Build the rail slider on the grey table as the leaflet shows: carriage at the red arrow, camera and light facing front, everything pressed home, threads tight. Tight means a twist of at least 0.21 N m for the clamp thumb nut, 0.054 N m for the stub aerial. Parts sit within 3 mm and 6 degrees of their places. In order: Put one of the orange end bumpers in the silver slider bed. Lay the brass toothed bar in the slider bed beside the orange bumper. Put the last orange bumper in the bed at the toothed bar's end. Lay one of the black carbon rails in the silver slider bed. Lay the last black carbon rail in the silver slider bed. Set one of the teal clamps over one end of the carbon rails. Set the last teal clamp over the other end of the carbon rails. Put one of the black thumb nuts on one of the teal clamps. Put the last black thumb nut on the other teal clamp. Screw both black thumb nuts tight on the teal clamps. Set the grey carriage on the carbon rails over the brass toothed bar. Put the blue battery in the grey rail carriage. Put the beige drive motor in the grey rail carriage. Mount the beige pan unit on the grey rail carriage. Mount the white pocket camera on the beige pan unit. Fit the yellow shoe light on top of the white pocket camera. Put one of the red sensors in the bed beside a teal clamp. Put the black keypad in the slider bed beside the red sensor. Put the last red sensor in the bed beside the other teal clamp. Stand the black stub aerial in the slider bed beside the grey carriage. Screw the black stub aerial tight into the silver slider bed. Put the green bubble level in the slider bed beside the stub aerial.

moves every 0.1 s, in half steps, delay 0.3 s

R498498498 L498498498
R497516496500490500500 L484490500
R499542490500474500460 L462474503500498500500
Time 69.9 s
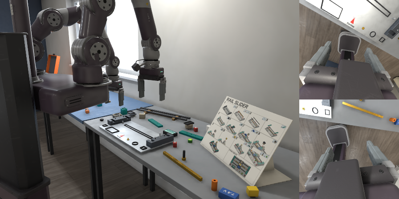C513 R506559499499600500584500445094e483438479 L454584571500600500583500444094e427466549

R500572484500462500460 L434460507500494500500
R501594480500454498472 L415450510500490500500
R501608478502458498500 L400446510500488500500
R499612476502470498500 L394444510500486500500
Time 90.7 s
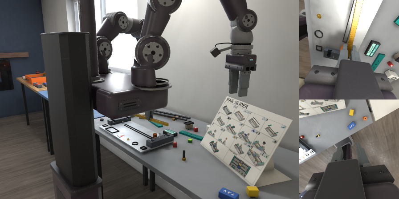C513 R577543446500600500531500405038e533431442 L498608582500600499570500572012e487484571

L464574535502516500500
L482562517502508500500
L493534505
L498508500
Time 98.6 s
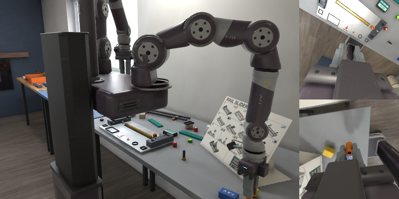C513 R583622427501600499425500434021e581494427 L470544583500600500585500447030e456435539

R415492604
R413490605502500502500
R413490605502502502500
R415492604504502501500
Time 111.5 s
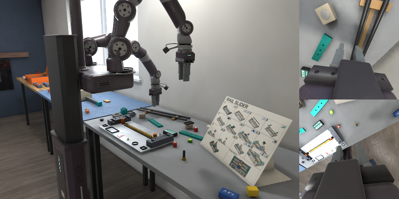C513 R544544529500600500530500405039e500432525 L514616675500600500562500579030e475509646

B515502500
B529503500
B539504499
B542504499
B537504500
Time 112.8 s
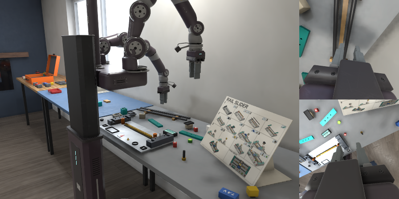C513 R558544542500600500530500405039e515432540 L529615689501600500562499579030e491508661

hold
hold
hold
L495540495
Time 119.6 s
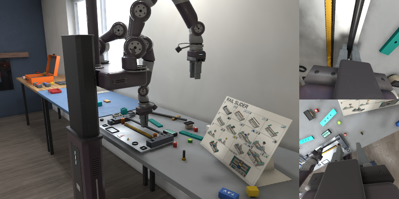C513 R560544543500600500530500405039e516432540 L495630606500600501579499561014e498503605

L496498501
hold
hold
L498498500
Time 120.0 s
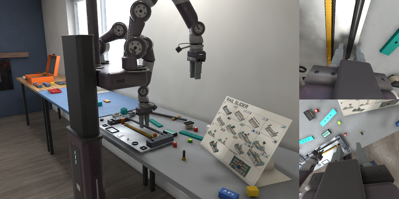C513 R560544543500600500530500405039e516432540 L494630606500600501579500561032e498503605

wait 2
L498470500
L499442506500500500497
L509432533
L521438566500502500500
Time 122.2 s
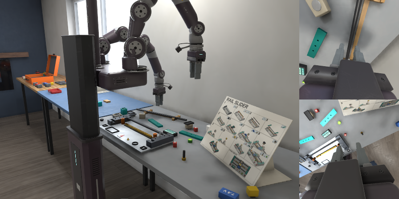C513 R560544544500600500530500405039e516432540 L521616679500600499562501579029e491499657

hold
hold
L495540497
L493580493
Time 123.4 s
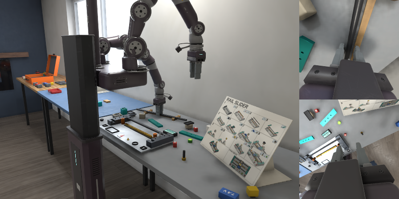C513 R560544544500600500530500405039e516432540 L521635679500600500562500579029e490519657

hold
hold
hold
L495470495
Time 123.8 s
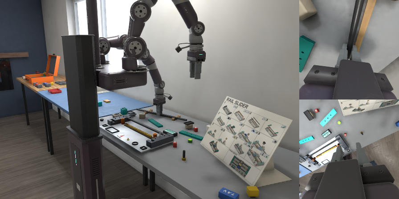C513 R560544543500600500530500405039e516432540 L521635679500600500562500579014e490519657

L494438483502502500500
L488422453500504500500
L477426418498508500500
L471438395498510500500
L468450385498510502500
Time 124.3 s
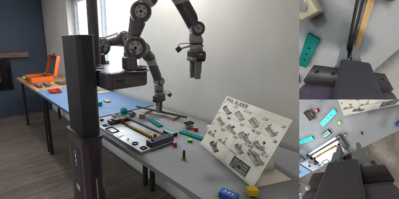C513 R560544544500600500530500405039e516432540 L521627677501600501562499578014e491512657

L468458383498510502500
L468466387498510500500
L473480405498508500500
L478492428
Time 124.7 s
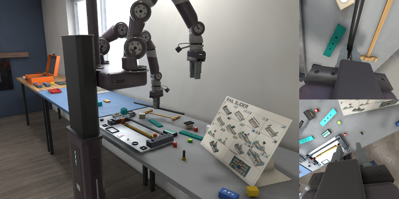C513 R560544543500600500530500405039e516432540 L515615655501600501567499574014e493493646

L488498459
hold
hold
hold
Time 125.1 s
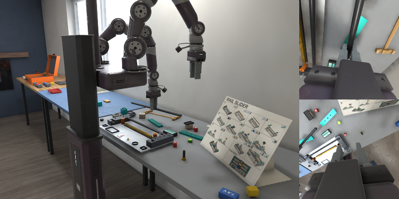C513 R560544543500600500530500405039e516432540 L509612636501600500571499571014e495486632

hold
B492504500
B478512500
B465519500
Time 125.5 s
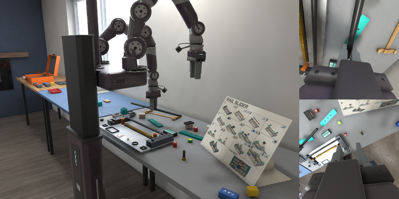C513 R560544544500600500530500405039e516432540 L510612636500600500571500571014e495486632

B459522501
B460521501
B468517500
B482509500
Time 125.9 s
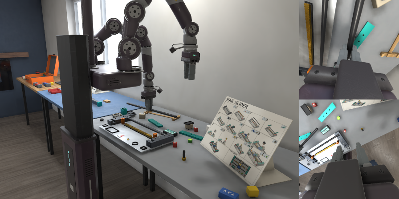C513 R546544541500600500530500405039e501432538 L495611634500600500571500571014e480485630

hold
hold
hold
hold
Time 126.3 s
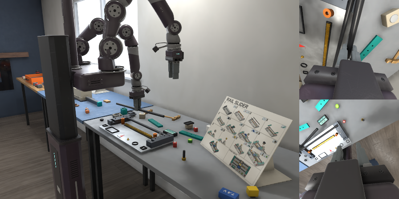C513 R534544539501600500530500405039e492432536 L484611632501600500571499571014e470486628

hold
hold
hold
hold
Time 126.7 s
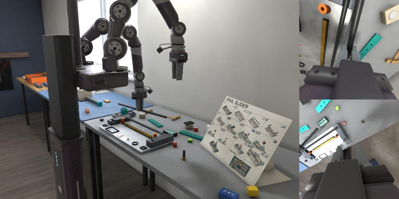C513 R537545540500600500530500405039e492432536 L486612632500600500570500571014e471486628

hold
L495500497
L473502481
Re500500502 L448506463500504500500e485502476
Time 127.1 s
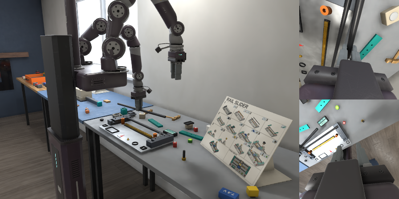C513 R536544540500600500530500405039e492432536 L486612632500600500570500571014e471486628

Re502498500 L425516442500506500500e456514456
Re504500499 L419524424500508500500e431526437
Re502498500 L434528404500510500500e436530418
L463526390498510500500
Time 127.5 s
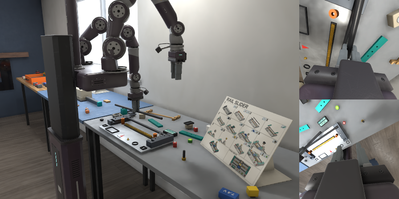C513 R536544539500600500530500405039e492432536 L479613627501600500572500570014e469486625

L500522383498510502500
L531518387498508500500
L538520408498506500500
L533522433
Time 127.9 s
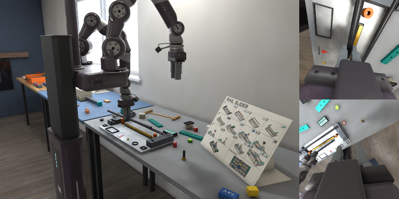C513 R536544539500600500530500405039e493432536 L467619606501600501576499565014e460492609

L517514463
L506502487498502498500
hold
hold
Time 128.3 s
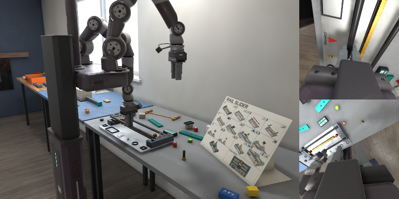C513 R536544539500600500530500405039e493432536 L473624589500600501579500562014e465497592

L498500500
L498504502
L497506506
L495506507
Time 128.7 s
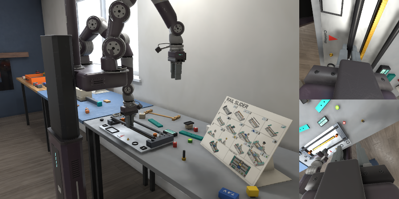C513 R536544539500600500530500405039e492432536 L473624588501600500579500561014e464497591

L497504505
L496506503
L498506500
L498504500
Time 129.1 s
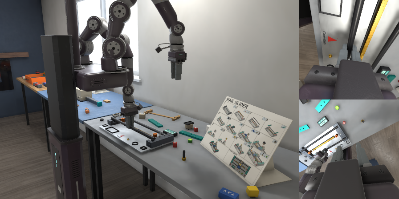C513 R536544539500600500530500405039e492432536 L473625589500600500579500561014e463499592

L498504500
L498506500
L498508500
L498510500
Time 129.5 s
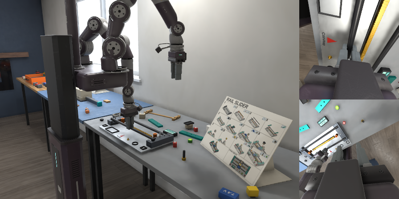C513 R536544539500600500530500405039e493432536 L473627589500600500579500561014e463500592

L496512501
L496512501
L496512501
L498498500500500500500
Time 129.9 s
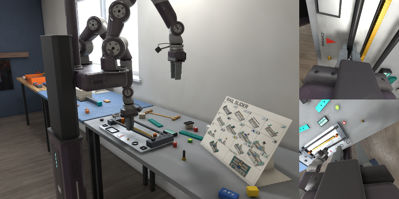C513 R536544539500600500530500405039e493432536 L473629589501600499579500561014e462502592

hold
hold
hold
hold
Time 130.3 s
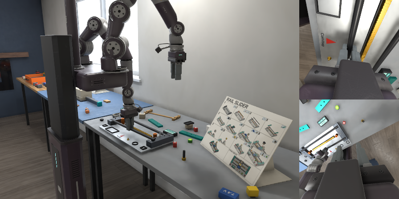C513 R536544539500600500530500405039e493432536 L473629589501600499579500561014e462502592

hold
L496500503500500502500
hold
hold
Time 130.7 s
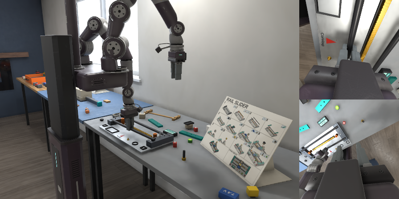C513 R536544539500600500530500405039e492432536 L473629589501600499579500561014e462502592

L498504500
L498508500
L498512500
L498514500
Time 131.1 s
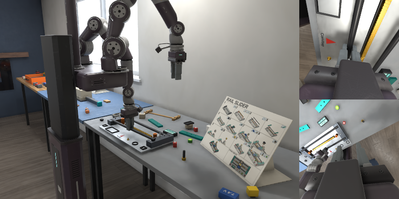C513 R536544539500600500530500405039e493432536 L473629589500600499579500562014e462502593

L498498500500500500500
hold
hold
hold
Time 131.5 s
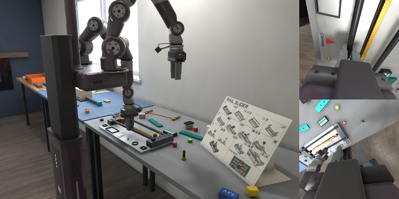C513 R536544539500600500530500405039e493432536 L473629589501600499579500561014e463502592

L496500501
hold
hold
L496496501
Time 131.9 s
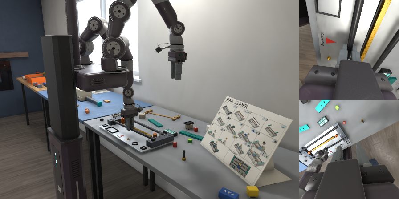C513 R536544539500600500530500405039e492432536 L474629589501600499579500562014e463502592

hold
L496496503
L496498503
L496500501
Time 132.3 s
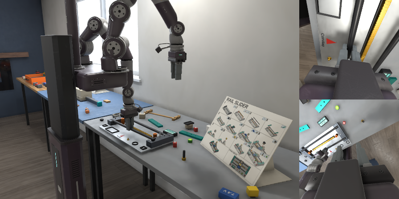C513 R536544539500600500530500405039e492432536 L473628589500600499579500561014e463502592

L496504501
L498504500
L498504500
L500506500
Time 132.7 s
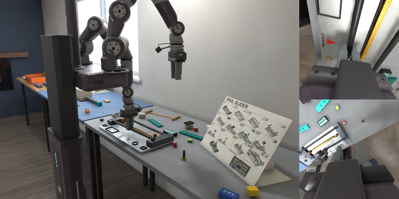C513 R536544539500600500530500405039e492432536 L473628589501600499579500561014e462502593

L500506500
L500506500
L502504500
L502504500
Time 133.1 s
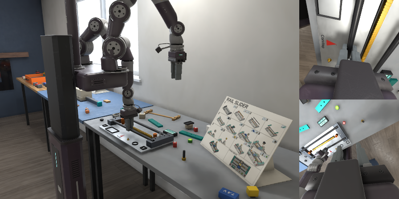C513 R536544539500600500530500405039e492432536 L472630589500600500579500561014e464503592

hold
hold
L500502500500500498518
L500500500
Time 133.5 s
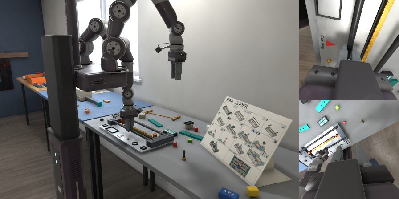C513 R536544539500600500530500405039e492432536 L472630589500600500579500561014e464504592

hold
hold
hold
hold
hold
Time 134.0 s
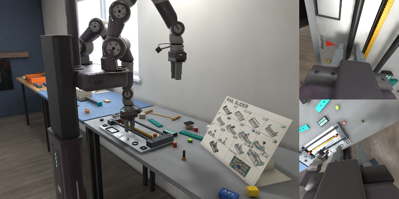C513 R536544539500600500530500405039e492432536 L472631589500600500579500561032e464504592

R506524517500506500500 L498470500
R517552536500512500509 L499438504
R525578553500522500500 L495416523500494500500
R531594562500532498500 L490406546500486502500
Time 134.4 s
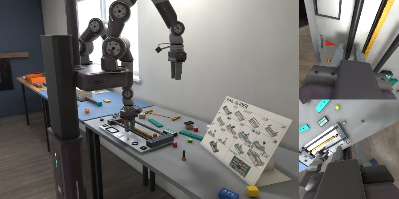C513 R537546541500600500529500404039e495433537 L473628589501600500579499561032e464501592

R532602568502540498500 L484410571498478502500
R532602568502544498500 L480422590500470502500
R531602566502550498500 L477432600500466500500
R533604566502552498500 L474436603502464502500
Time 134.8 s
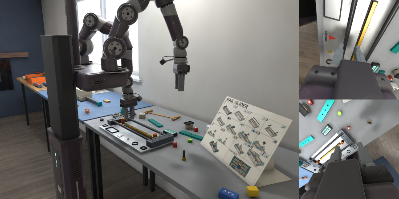C513 R542563551499600499511499401048e508441543 L472611595501600500575500566032e462487596

R531604566502552498500 L470438603502464502500
R531604566502552498500 L468440601502464502500
R531604566501552496500 L463438600502468502500
R531604566501548496500 L457438595502480502500e478438578
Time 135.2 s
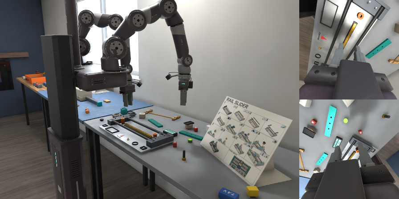C513 R550585565498600499475499403048e524460554 L469596616501600499556500583032e456472613

R531604564504542497500 L451440585502520502500e456444559
R531600560504536497500e507566519 L448442578502562502500e445450544
R525586549501526496500e506600527 L450440574502584502500e464474519
R517568534502516498500 L449438568502590502500e436456519
